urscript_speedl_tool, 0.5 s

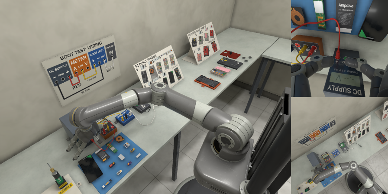R -352 810 644, -16 94 32, -70 12 -71, 24, tips 0 -25 158, 30 124 158, 0 22 160, -30 122 160. Base. Camera 1721, -4 63 77, 100 6 0

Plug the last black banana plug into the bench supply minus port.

speedl(in_tool([0.005, 0.000, -0.012, 0.00, 0.00, 0.00]), a=5)
rq_move(216)
set_thumb([0.000, 0.000, 0.000])
set_index([0.000, 0.000, 0.000])
set_middle([0.000, 0.000, 0.000])
set_ring([0.000, 0.000, 0.000])
set_base([0.000, 0.000, 0.000])
